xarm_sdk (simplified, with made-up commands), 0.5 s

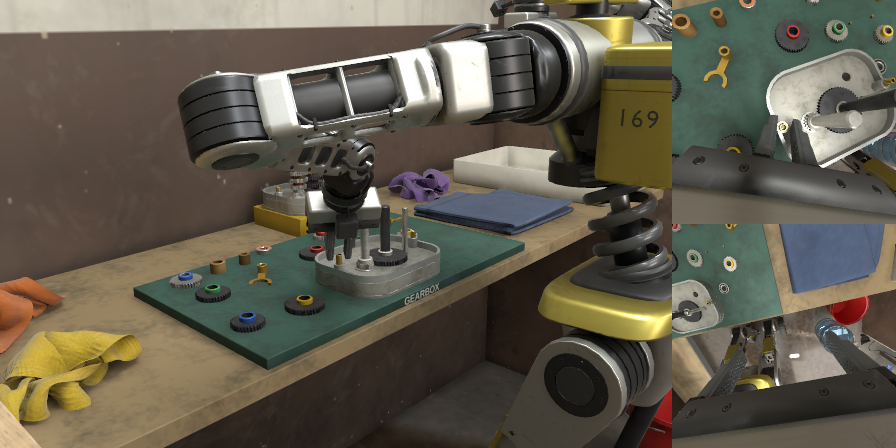R 280 -270 1138, 0 0 -100, 0 -100 0, 110. L 363 164 887, 42 -28 -86, -56 -83 0, 19. Base. Camera -356 856 1228, 69 -66 -28, -70 -72 -3
right.set_servo_cartesian([279.7, -269.9, 1138.4, -180.0, 0.0, -0.1])
right.set_gripper_position(850)
left.set_servo_cartesian([363.1, 164.2, 887.5, -179.9, -30.2, -34.4])
left.set_gripper_position(144)
base.move(0.0, 0.0, 0.0)

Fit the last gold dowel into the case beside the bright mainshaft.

right.set_servo_cartesian([279.6, -269.9, 1138.7, -180.0, 0.0, 0.0])
left.set_servo_cartesian([363.3, 164.4, 895.6, -180.0, -21.0, -34.3])
